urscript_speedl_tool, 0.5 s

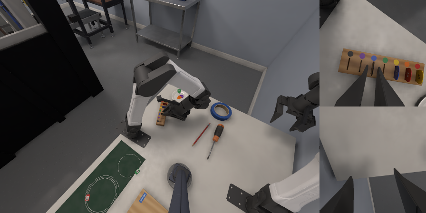R 541 508 255, 0 100 2, -85 -1 52, 75. L 22 592 372, -47 88 10, 19 0 98, 18. Camera 635, 0 82 57, 100 0 0

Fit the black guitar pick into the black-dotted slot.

speedl(in_tool([0.000, 0.000, 0.000, 0.00, 0.00, 0.00]), a=5) # right
rq_move(0) # right
speedl(in_tool([-0.004, 0.000, 0.008, 0.01, 0.00, 0.00]), a=5) # left
rq_move(255) # left
